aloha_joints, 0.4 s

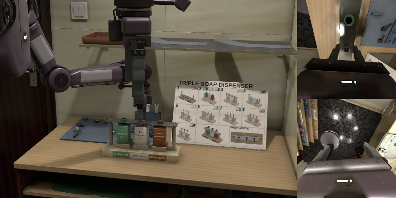R joints 0 135 -6 104 -71 42 109, 390 -470 536, 0 0 -100, 0 -100 0, 110. L joints 20 9 25 70 -23 -92 -23, 521 410 155, -1 0 -100, 34 94 0, 44. Torso joints 927. Base. Camera 306 -1223 721, 14 95 -28, 99 -15 1
[0.349, 0.156, 0.434, 1.214, -0.396, -1.601, -0.408, 0.40, 0.003, 2.350, -0.098, 1.821, -1.246, 0.728, 1.903, 1.00, 0.927, 0.000, 0.000, 0.000]

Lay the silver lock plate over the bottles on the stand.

[0.347, 0.152, 0.434, 1.223, -0.397, -1.606, -0.407, 0.34, 0.004, 2.350, -0.099, 1.821, -1.246, 0.728, 1.902, 1.00, 0.927, 0.000, 0.000, 0.000]
